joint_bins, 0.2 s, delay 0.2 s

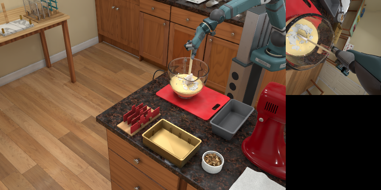R joints 97 26 80 19 -82, -59 -700 1198, -67 -52 -53, 72 -65 -26, 0, tips 66 95 79, 23 46 58, 5 45 53. Torso joints 642. Base. Camera 968 -1634 1915, -66 45 -60, 55 83 1

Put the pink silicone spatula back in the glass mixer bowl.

121 132 120 133 145 0 128 128 128 128 128 128 128 127 128 128 128 128 128
